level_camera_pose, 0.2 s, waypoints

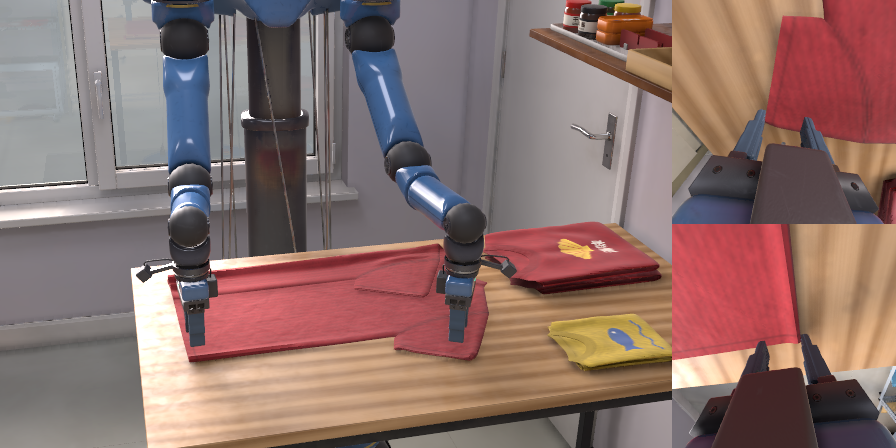R -264 891 1561, 0 100 0, 28 0 -96, 47. L 247 889 1583, 1 100 0, 24 -1 97, 52. Base. Camera 944, 0 39 92, 100 -1 0
R434723640500600500528500404047 L562722646501600500524499597052 B500500500

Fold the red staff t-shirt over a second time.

R434724640500600500528500404047 L562723646
